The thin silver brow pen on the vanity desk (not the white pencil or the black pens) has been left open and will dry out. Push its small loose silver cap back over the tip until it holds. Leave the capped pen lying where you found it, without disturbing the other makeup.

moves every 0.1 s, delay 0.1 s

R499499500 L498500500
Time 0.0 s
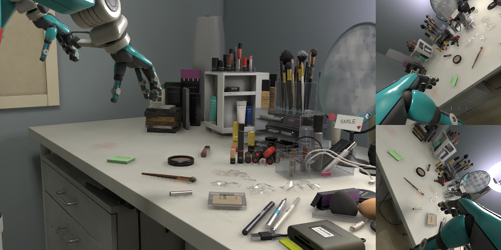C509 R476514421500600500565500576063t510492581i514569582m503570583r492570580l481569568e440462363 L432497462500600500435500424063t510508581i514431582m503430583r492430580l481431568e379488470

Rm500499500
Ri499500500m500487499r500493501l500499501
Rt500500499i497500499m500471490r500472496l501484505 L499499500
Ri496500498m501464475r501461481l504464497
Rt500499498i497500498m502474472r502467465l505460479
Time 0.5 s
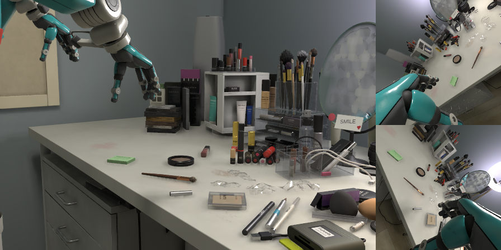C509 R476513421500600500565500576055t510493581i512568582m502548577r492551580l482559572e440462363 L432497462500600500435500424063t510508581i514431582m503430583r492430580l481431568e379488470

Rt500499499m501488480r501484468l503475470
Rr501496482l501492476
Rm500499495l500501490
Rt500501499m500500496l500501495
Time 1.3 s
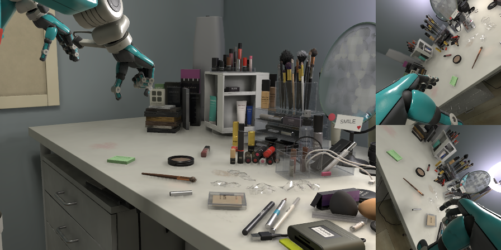C509 R476513423500600500565500576033t510501575i510559574m504529549r494526544l486526539e441463363 L432497462500600500435500424063t510508581i514431582m503430583r492430580l481431568e379488470

R507499511500495500500t500512499i501488500
R507499512500488500500t500506499i500496499
R508499513500484499500t501514497i502488496m500500498r500500499l500500499
R509499514500482499500t500500499i500497500m500499500r500501500l501500500
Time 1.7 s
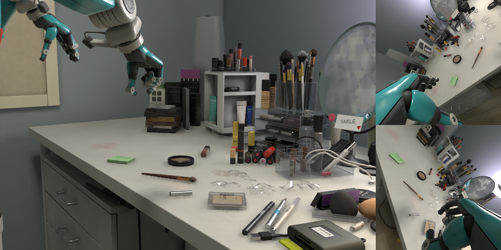C509 R480513428500600500556500583017t510512572i511549572m504529549r494526544l486526539e447463366 L432497462500600500435500424063t510508581i514431582m503430583r492430580l481431568e379488470

R509498514500482500500t500499500i500498501
R510497514500482500500t500501500i500497500m500500501
R510496513500482500500t502515496i503487494m500500499r500500498l500500499
R512495511500483500500t501506499i501496499m500501500r500500499l500499500
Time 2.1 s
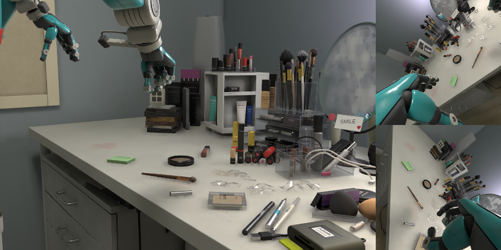C509 R485513434500600500532500595010t510516571i512543572m504528549r494527544l486526539e461456371 L433497462500600500435500424063t510508581i514431582m503430583r492430580l481431568e379488470

R512495509500483500500t500497501i498506502r499500500
R512494508500483500500m500500501r500500501l500500501
R510494507501482500500i498506502
R509494506501482500500
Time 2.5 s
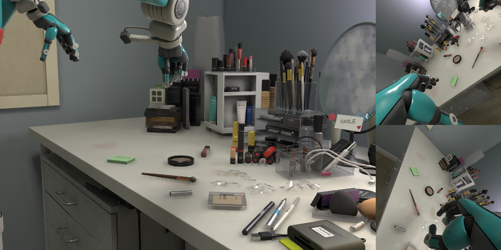C509 R491511438500600499508501600010t511517572i511545573m504529549r493527543l486526539e467454377 L432497462500600500435500424063t510508581i514431582m503430583r492430580l481431568e379488470

R508494505500482500500
R507495505500481500500
R503496504501486500500
R500498501
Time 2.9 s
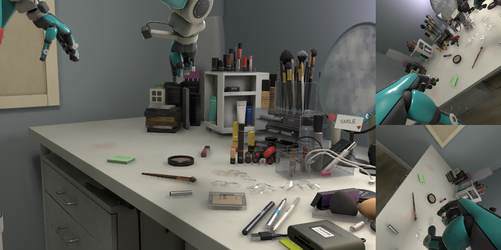C509 R494509440500600500482500598011t511516572i511546573m504529549r494527544l486526540e468459383 L432497462500600500435500424063t510508581i514431582m503430583r492430580l481431568e379488470

R499499499500498499500
R498499499
hold
R498500500
R498503500e500506502 L498503500e501503500
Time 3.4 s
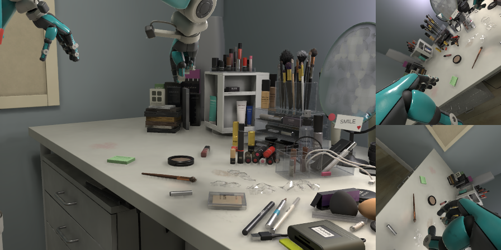C509 R495509440500600500478500598011t511516572i511546573m504529549r494527544l486526540e469459384 L432497462500600500435500424063t510508581i514431582m503430583r492430580l481431568e379488470

R498508500e499512502 L498509500e501509500
R498515500e499519502 L499516500e502516500
R499520500e499524502 L499521500e501520500
R499525499e498527503 L498525500e499522500
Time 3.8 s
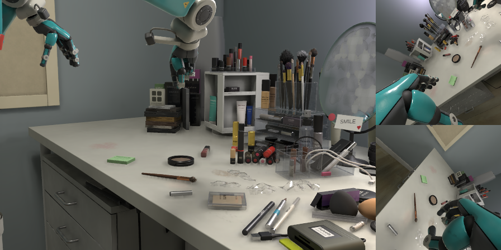C509 R494513440500600501478500598011t511516572i511546573m504529549r494527544l486526540e468464384 L432501462500600500435500424063t510508581i514431582m503430583r492430580l481431568e379491470

R498524499e499527503 L498525500e499522500
R498523500e499525502 L499523499e500522500
R498520500e500523502 L499520499e502521500
R499519500e500522501 L499519500e502521500
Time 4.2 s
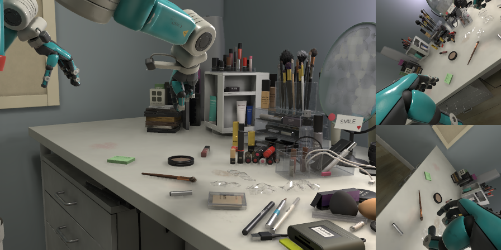C509 R494524440500600500478500598011t511516572i511546573m504529549r494527544l486526540e468475384 L432512462500600500435500424063t510508581i514431582m503430583r492430580l481431568e378501470

R499520500e500522501 L498520500e501522499
R498521500e500523501 L498521500e501522499
R498520499e500523501 L499521500e501522499
R498520499e500523501 L499520500e501522498
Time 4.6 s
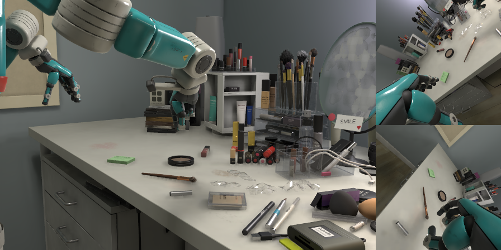C509 R495533440500600500478500598011t511516572i511546573m504529549r494527544l486526540e467484384 L432521462500600500435500424063t510508581i514431582m503430583r492430580l481431568e378510470

R498519500e500523502 L498520500e501522498
R498518500e501522501 L498519500e502522499
R499520500e501522501 L499521500e502522499
R499521500e501523502 L499521500e501522499
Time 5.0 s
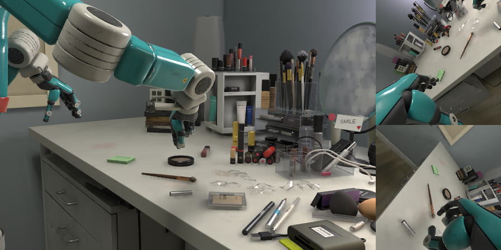C509 R494541440500600501478500598011t511516572i511546573m504529549r494527544l486526540e467493384 L432529462500600500435500424063t510508581i514431582m503430583r492430580l481431568e378519469

R499520500e500523502 L498521500e501522499
R498517499e500522500 L498518500e503522499
R498512499e501519499 L499513500e506520499
R499505500e501512500 L499506500e505512499
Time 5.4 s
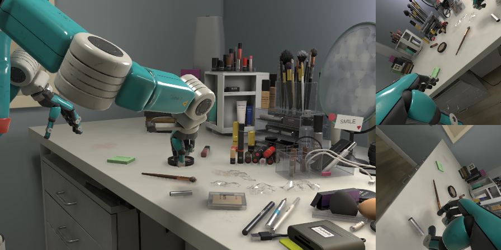C509 R495550440500600500478500598011t511516572i511546573m504529549r494527544l486526540e467503384 L432538462500600500435500424063t510508581i514431582m503430583r492430580l481431568e378529469

hold
hold
hold
hold
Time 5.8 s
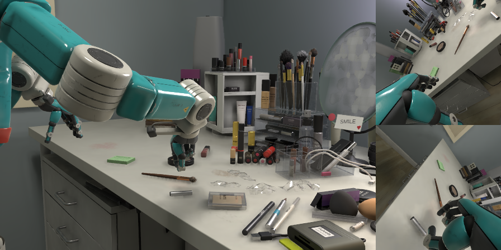C509 R495551440500600500478500598011t511516572i511546573m504529549r494527544l486526540e467505384 L432540462500600500435500424063t510508581i514431582m503430583r492430580l481431568e379532468

R498502500
R499509499
R500516499
R501518499499500501500
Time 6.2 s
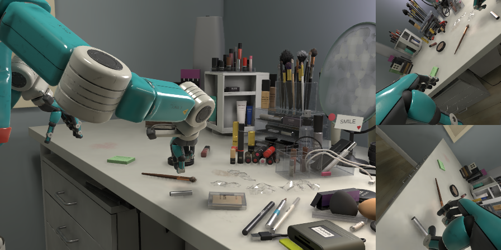C509 R495553440500600501478500598011t511516572i511546573m504529549r494527544l486526540e467506384 L432540462500600500435500424063t510508581i514431582m503430583r492430580l481431568e379532468

R500516500
R499512500
R499509500
R498507500
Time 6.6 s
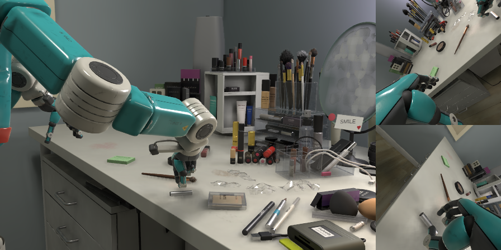C509 R495560440499600500478500598011t511516572i511546573m504529549r494527544l486526540e466510387 L432540462500600500435500424063t510508581i514431582m503430583r492430580l481431568e379532468

R498505500
R499504500
R499503499
R499502499
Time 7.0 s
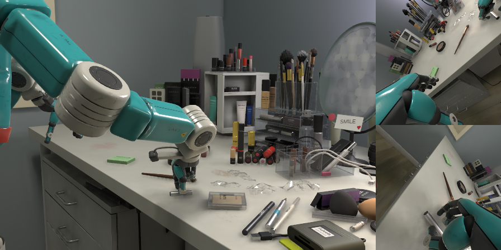C509 R495563440499600500478500598011t511516572i511546573m504529549r494527544l486526540e466511389 L432540462500600500435500424063t510508581i514431582m503430583r492430580l481431568e379532468

hold
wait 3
R498499500
R497498500
hold
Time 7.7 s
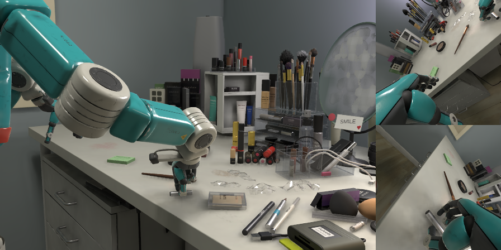C509 R495563440499600500478500598011t511516572i511546573m504529549r494527544l486526540e466512389 L432540462500600500435500424063t510508581i514431582m503430583r492430580l481431568e379532468

hold
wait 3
R499500499
hold
R498500500
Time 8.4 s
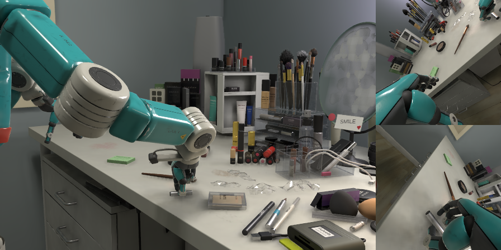C509 R495563440499600500478500598011t511516572i511546573m504529549r494527544l486526540e465512389 L432540462500600500435500424063t510508581i514431582m503430583r492430580l481431568e379532468

hold
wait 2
Rt501506500i501495500
hold
Ri501495500
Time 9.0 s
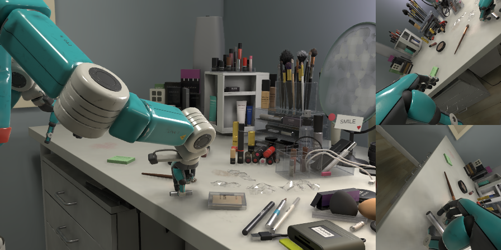C509 R495564440499600500478500598010t511517572i511545573m504529549r494527544l486526540e465512389 L432540462500600500435500424063t510508581i514431582m503430583r492430580l481431568e379532468

Rt500502500i500495500
Ri500495500
Rt499498500i500495500
Rt500496500i501495499
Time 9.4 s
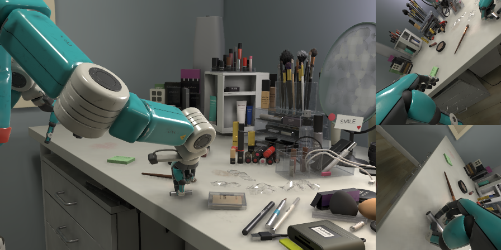C509 R495564440499600500478500598002t512522572i512539573m504528549r494527544l486526540e465512389 L432540462500600500435500424063t510508581i514431582m503430583r492430580l481431568e379532468

Rt500500499i500498499
Rt501505499i501496498m500500499r500500499l500500499
Rt500506501i500497500m500501500r499500500l500500499
Rt500502500i500499500
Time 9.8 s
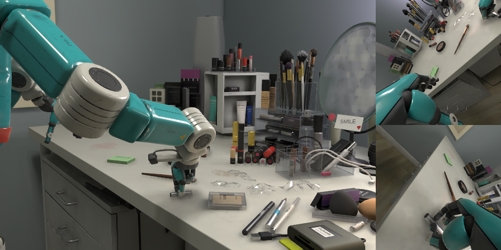C509 R495563440499600500478500598001t511520572i512535573m504528549r494527543l486526539e465512389 L432540462500600500435500424063t510508581i514431582m503430583r492430580l481431568e379532468

R499499500t501505498i501495497m500500499r500500499
Rt501505497m500500498r500500498l500500498
Rt501506497i501494496
Ri501494497m500500498r500500498
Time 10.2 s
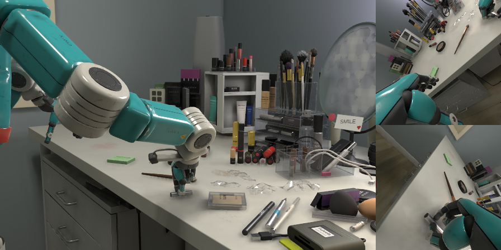C509 R495563440499600500478500598001t511521573i512535573m504529548r493527542l486526538e465512389 L432540462500600500435500424063t510508581i514431582m503430583r492430580l481431568e379532468

Rm500500498r500500498l501500498
hold
hold
Rt500507497m500500498r500501499l500501499
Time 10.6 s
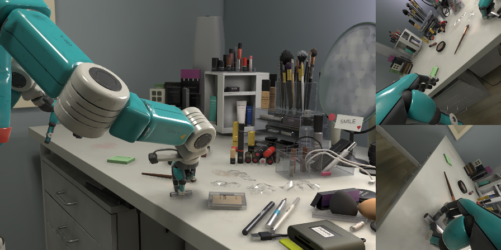C509 R495563440499600500478500598001t512521572i513535573m504529545r493526540l486526536e465512389 L432540462500600500435500424063t510508581i514431582m503430583r492430580l481431568e379532468

hold
hold
hold
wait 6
R498496499
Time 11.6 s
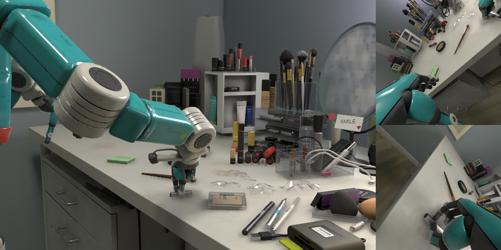C509 R495563440499600500478500598001t512521572i513535573m504529543r493527539l486527535e465512389 L432540462500600500435500424063t510508581i514431582m503430583r492430580l481431568e379532468

R498493499
R499490500
R498489500
R498492500
